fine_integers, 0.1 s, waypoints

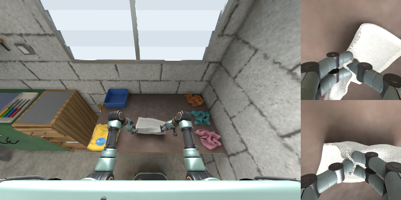R 449 -105 118, 5 41 -91, -21 90 39, 0, tips 0 -5 141, 12 9 145, -12 9 145. L 451 117 119, 7 -37 -93, 97 24 -3, 0, tips 0 4 142, 12 -5 145, -12 -5 144. Base. Head 0 50. Camera 130 0 857, 64 0 -77, 0 -100 0
44853,-10456,11821,-3006,29701,6213,0,0,-463,14113,1152,883,14496,-1151,896,14493,45126,11707,11892,17350,22397,-3689,0,0,423,14223,1151,-513,14455,-1151,-493,14369,0,0,0,9,8737

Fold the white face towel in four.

43312,-10445,10289,-2984,29801,6239,0,0,1571,12844,1151,-1142,13465,-1152,-974,13520,43614,11661,10348,17341,22394,-3706,0,0,-1864,12681,1152,1380,13437,-1152,1230,13465,-6,1,0,9,8574
